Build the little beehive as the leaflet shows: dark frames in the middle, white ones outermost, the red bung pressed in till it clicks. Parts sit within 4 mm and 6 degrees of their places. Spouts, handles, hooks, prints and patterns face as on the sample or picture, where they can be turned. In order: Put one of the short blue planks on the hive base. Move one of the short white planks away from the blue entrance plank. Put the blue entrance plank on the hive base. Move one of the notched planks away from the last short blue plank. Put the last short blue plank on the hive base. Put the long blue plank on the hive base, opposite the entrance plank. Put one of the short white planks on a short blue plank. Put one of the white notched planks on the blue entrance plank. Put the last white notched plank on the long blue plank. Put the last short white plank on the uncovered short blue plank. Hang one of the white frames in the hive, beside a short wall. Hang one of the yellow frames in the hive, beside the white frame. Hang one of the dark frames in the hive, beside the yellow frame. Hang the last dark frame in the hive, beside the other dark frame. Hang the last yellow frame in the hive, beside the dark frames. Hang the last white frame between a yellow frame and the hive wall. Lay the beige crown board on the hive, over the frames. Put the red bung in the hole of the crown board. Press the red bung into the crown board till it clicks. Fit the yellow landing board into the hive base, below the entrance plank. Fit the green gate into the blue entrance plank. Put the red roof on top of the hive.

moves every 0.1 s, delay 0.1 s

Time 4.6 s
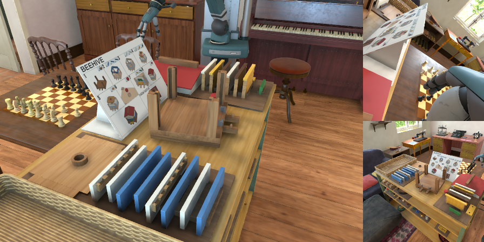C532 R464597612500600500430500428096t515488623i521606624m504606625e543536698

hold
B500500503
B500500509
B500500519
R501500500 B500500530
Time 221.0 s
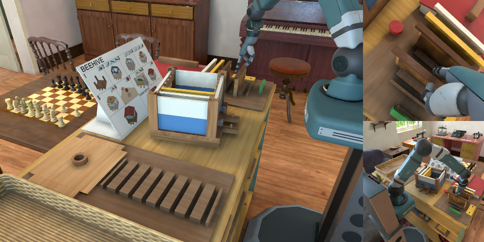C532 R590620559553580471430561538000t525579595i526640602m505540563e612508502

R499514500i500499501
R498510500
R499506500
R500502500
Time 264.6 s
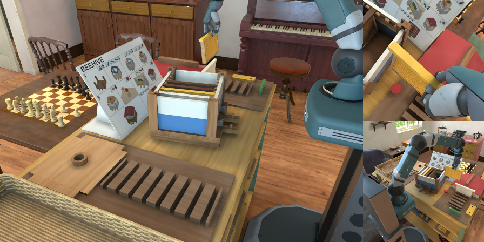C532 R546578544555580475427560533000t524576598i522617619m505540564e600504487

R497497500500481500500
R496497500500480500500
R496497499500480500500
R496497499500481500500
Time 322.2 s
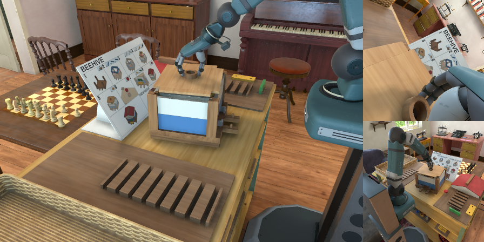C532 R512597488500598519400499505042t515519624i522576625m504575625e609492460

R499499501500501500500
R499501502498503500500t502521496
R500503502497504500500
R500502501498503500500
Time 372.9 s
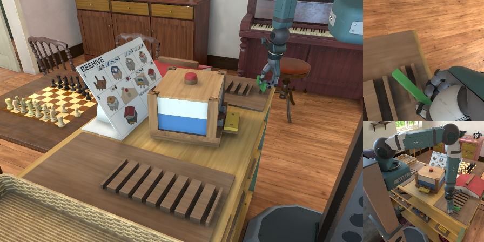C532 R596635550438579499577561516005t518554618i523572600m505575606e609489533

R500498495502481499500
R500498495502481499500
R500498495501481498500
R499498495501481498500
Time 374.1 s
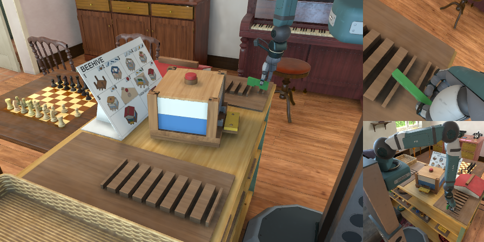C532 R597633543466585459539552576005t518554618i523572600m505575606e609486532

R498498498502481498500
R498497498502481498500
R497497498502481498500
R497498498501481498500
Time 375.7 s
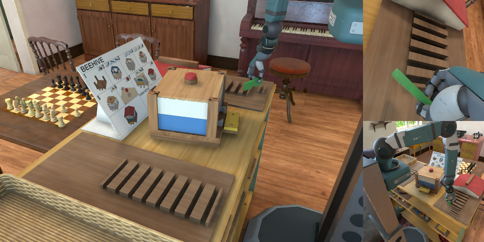C532 R593629541529590466449544574005t518554618i523572600m505575606e601482528

R494497498502481498500
R494497498502481498500
R493497498502481497500
R493497498502481497500
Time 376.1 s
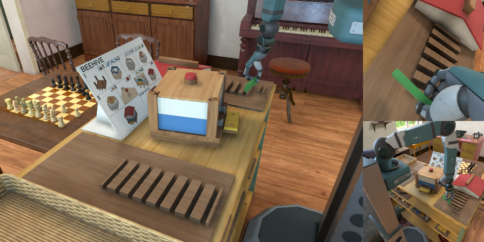C532 R592628541539589477434544561005t518554618i523572600m505575606e599481527

R493497498502481498500
R492497497503481498500
R492497497503481498500
R492497497502481497500
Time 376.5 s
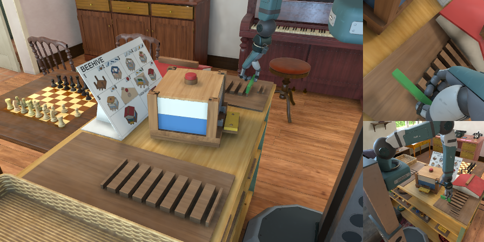C532 R588627541547588495420545539005t518554618i523572600m505575606e594480524

R492497497502481497500
R492498497502482498500
R492498496503482498500
R492497496503481497500
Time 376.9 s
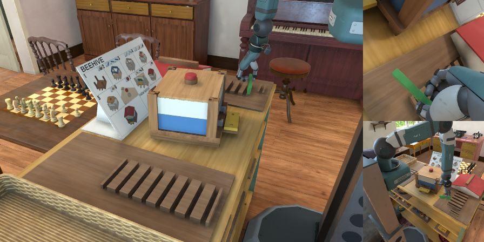C532 R585626540550586512414547517005t518554618i523572600m505575606e591479522

R492497496503481497500
R491497495503481497500
R491497495503481497500
R492497495503481497500
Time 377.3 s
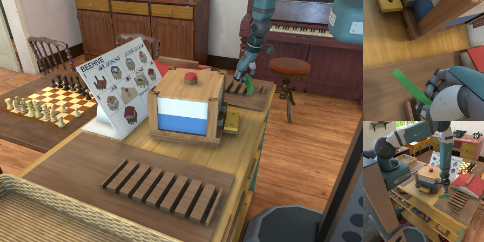C532 R581624539547583530414551494005t518554618i523572600m505575606e587478519

R492498494503481497500
R492498494503482497500
R491497494503482497500
R492497495503482498500
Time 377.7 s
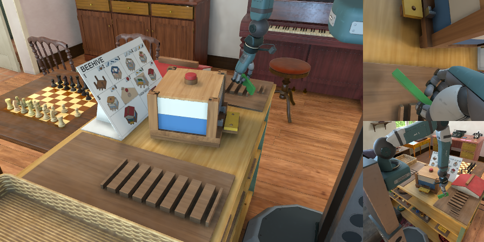C532 R578623538540580545421555474005t518554618i523572600m505575606e584477517

R495498496502489498500
hold
R500500500500500500500
R500501500500500500500
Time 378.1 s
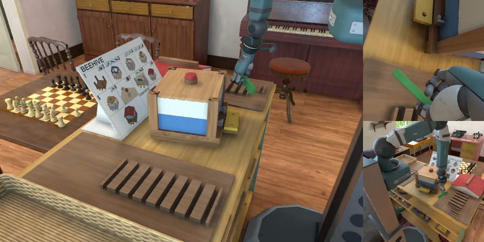C532 R576622537536578551424557467005t518554618i523572600m505575606e583476516

R500500499500499500500
R497499497501492499500
R494498495503485498500
R492497493503481498500
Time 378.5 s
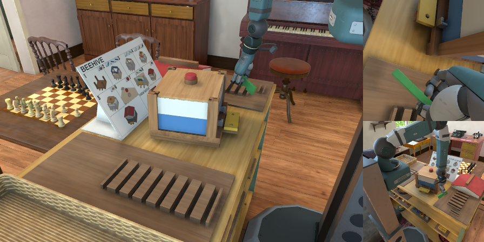C532 R575622536532577556430558460005t518554618i523572600m505575606e582476515

R492497492503481497500
R493498492503481497500
R493498493504481498500
R493498493504481498500
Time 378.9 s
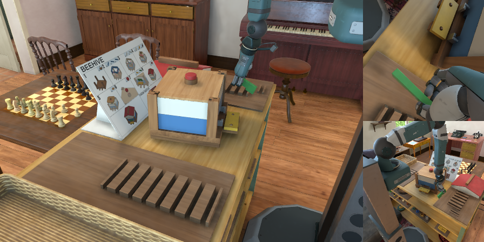C532 R572621533519573566444563446005t518554618i523572600m505575606e579476512

R493498492504481497500
R493498491504482497500
R493498491504482497500
R494498491504481497500
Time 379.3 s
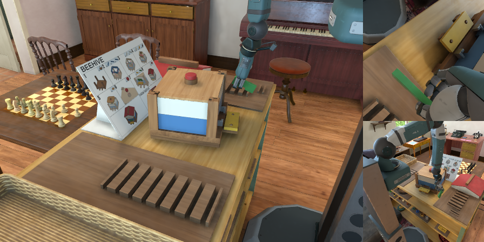C532 R567620530500568573465569436005t518554618i523572600m505575606e576475509

R494498492504481497500
R494498491504482497500
R494498491504482498500
R495498491505481498500
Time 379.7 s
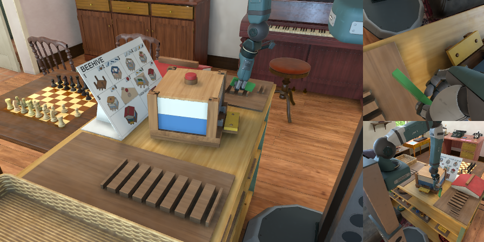C532 R564619526482564575486574434005t518554618i523572600m505575606e574475506

R496498491505481497500
R496498491504481497500
R496498491504482497500
R496499491505482497500
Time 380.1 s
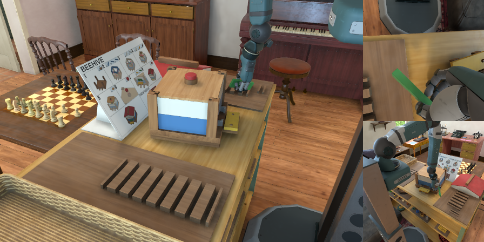C532 R562618522464560572507578438005t518554618i523572600m505575606e572475504

R496499491505481497500
R496499490505481497500
R496499488505482498500
R495500483505482499500
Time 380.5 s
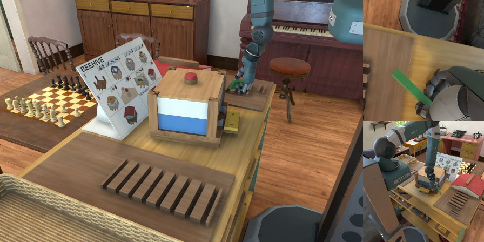C532 R559618518448557564526582449005t518554618i523572600m505575606e570476502

R494500478505482499500
R492501468504482501500
R489502460504483503500
R487503456503484504500
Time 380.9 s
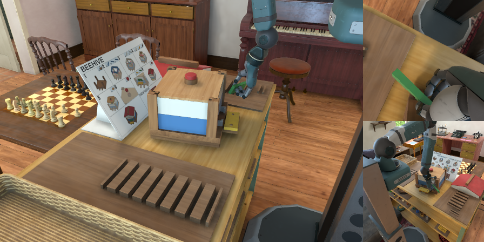C532 R555618505432552552537585463005t518554618i523572600m505575606e563479494

R486503455502485505500
R486502458502487506500
R486502462502488506500
R485502466502488506500
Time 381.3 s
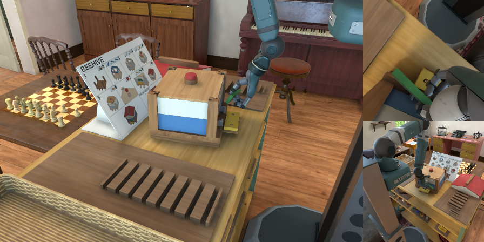C532 R548619487419545538537589474005t518554618i523572600m505575606e555484480

R485502470502489506500
R488502476501492505500
R492501483500495504500
R496500490500497502500
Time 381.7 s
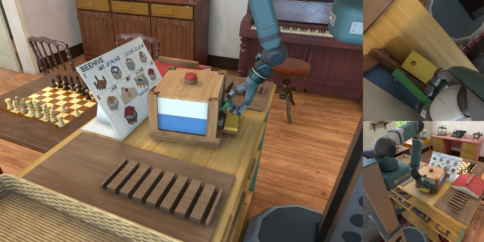C532 R543619477412538529533592480005t518554618i523572600m505575606e551488470

R499500496
hold
hold
R498503501
R497506502500500499500
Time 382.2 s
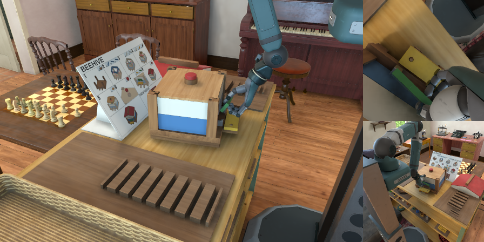C532 R542620476412537528533592480005t518554618i523572600m505575606e551489469

R496507503
R496506502500500499500
R497504501
R497502501
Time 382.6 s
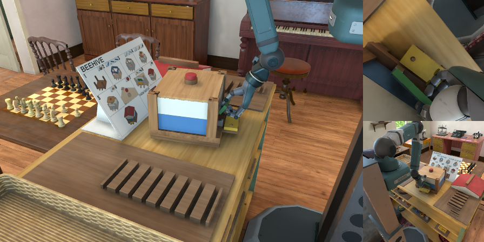C532 R541622477412539528534592480005t519554618i523572600m505575606e551490470

hold
hold
hold
R498500501
R497501502500501500500
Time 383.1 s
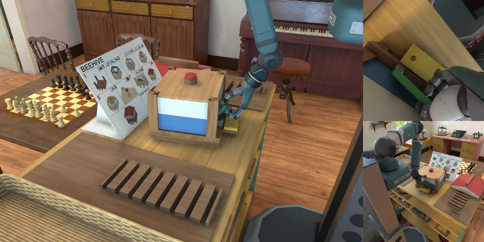C532 R541622477412539528534592480005t519554618i523572600m505575605e551490470

R497503502
R498504501
R498505501500500500500
R499505500
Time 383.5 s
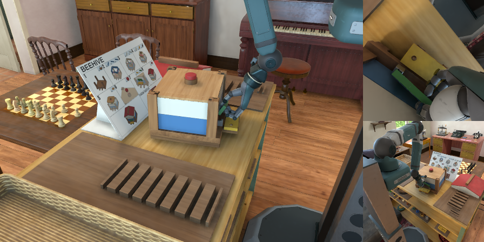C532 R540624477412539528534592480005t519554618i523572600m505575604e551492470

R499505500
R499506500
R499506499500500500500
R499506499
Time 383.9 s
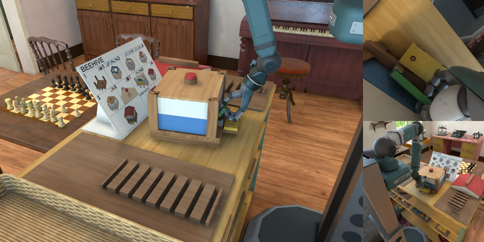C532 R540626477412539528535592480005t518554618i523571600m505576605e551494469

R499505499
R499505498
hold
R500502499500500500500t504514491
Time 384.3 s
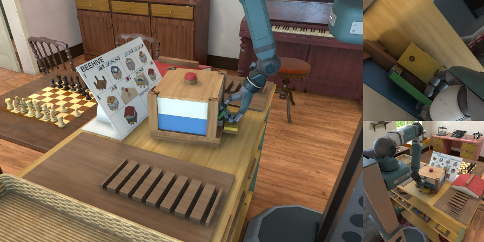C532 R540628476412539528535592480006t518553618i523571600m505577606e550495469

R500501500
hold
Rt500495503i500499500m500499500
Rt500491504i500499500
